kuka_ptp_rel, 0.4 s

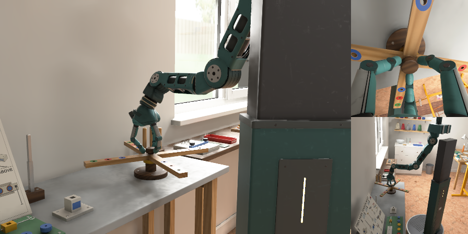R joints -43 21 68 26 -70 122, 376 321 100, 2 -14 -99, 11 -98 14, 39, tips 0 -28 151, 24 14 152, -24 14 152. Torso joints 811. Base. Camera -856 328 412, 98 -8 -16, -8 -100 1

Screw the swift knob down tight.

PTP_REL {A1 0.40, A2 6.57, A3 -10.96, A4 1.75, A5 -21.85, A6 -46.02}
GRIP(42.6)
SET_index({index_x 2.0, index_y 0.6, index_z 0.2})
